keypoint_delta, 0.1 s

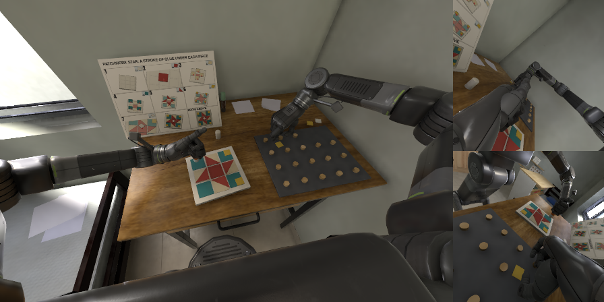R 214 445 408, 1 100 -6, -91 -1 -42, 20, tips 17 22 106, 17 71 108, 7 43 74, -10 40 66, -21 39 59. L -59 372 274, 83 -5 -56, -55 13 -83, 0, tips 54 -100 78, 23 -47 56, 6 -37 54, -12 -35 50, -28 -38 61. Base. Head -10 52. Camera 1472, 0 79 61, 100 0 0

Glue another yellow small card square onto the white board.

R503503503502501502502501501t500500500i500500500m500500500r500500500l500500500 L500500500t500500500i500498499m500496500r500498498l499498498 B500500500 E500499
